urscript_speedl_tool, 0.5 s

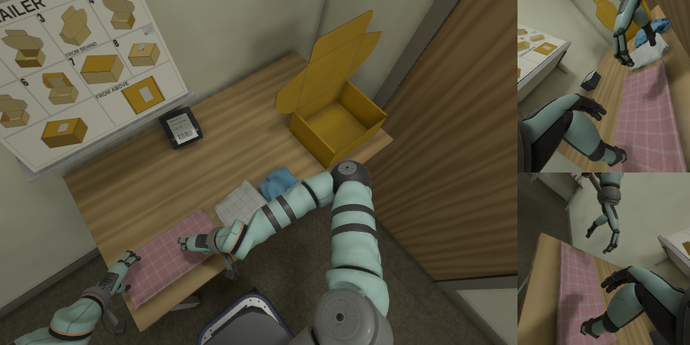R -147 785 125, -14 99 3, -98 -14 12, 61, tips 13 2 105, 18 76 106, 3 77 106. L -321 785 60, 2 99 14, -17 14 -98, 61, tips 12 -2 104, 18 -76 105, 3 -76 105. Base. Camera 897, 3 91 42, 100 -3 0

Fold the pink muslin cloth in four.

speedl(in_tool([0.035, 0.044, 0.005, 0.10, 0.06, -0.52]), a=5) # right
rq_move(61) # right
set_thumb([0.000, 0.000, 0.000]) # right
set_index([0.000, 0.000, 0.000]) # right
set_middle([0.000, 0.000, 0.000]) # right
speedl(in_tool([0.006, -0.081, 0.012, -0.10, 0.06, 0.53]), a=5) # left
rq_move(61) # left
set_thumb([0.000, 0.000, 0.000]) # left
set_index([0.000, 0.000, 0.000]) # left
set_middle([0.000, 0.000, 0.000]) # left
set_base([0.000, 0.000, 0.000])
